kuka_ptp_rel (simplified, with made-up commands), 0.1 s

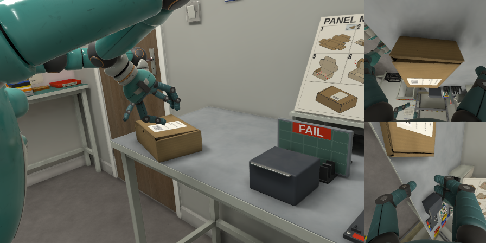R joints 119 49 -99 123 59 -81 117, 503 -89 966, 62 -13 -77, 76 -16 63, 36, tips 0 -27 145, 12 26 146, -12 26 146. L joints 92 41 -70 40 -67 84 1, 624 166 881, -13 -42 -90, 97 -25 -2, 126, tips 0 102 125, 12 -102 129, -12 -102 129. Torso joints 451. Base. Camera 28 -726 1192, 60 74 -31, 75 -65 -9

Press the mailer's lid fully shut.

L: PTP_REL {A1 -0.61, A2 -0.50, A3 -0.12, A4 0.20, A5 -0.20, A6 -0.88, A7 0.16}
